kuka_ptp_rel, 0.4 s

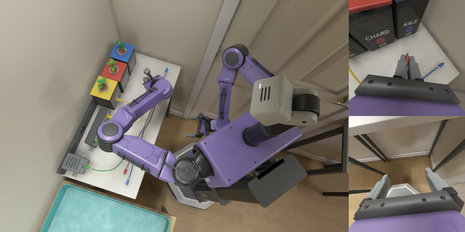R joints 100 -10 33 133 -17 80 114, 264 27 818, 47 48 -74, 72 -70 0, 94. L joints 90 39 69 111 10 80 74, 578 121 937, 72 4 -69, 6 -100 0, 11. Torso joints 792. Base. Camera 70 362 1967, 24 -24 -94, -52 -85 8

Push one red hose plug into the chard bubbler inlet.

L: PTP_REL {A1 0.63, A2 -5.36, A3 -0.62, A4 -5.19, A5 0.00, A6 12.88, A7 5.33}
L: GRIP(0.4)
